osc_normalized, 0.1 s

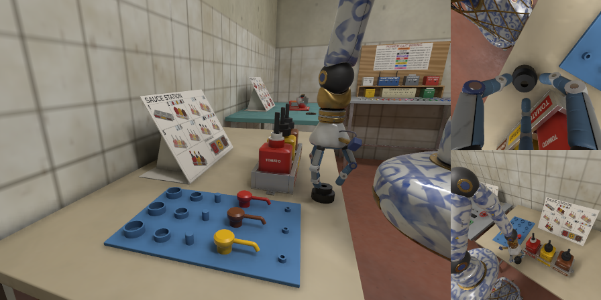R 311 -109 60, 0 0 -100, 100 4 0, 53, tips 0 -34 147, 30 17 147, -30 18 147. Base. Camera 346 524 314, 34 -90 -29, -94 -35 -2

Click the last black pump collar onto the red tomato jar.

[0.001, -0.003, -0.037, -0.015, 0.001, 0.002, 0.25, 0.000, 0.000, 0.000, 0.000, 0.000, 0.000, 0.000, 0.000, 0.000, 0.000, 0.000, 0.000]
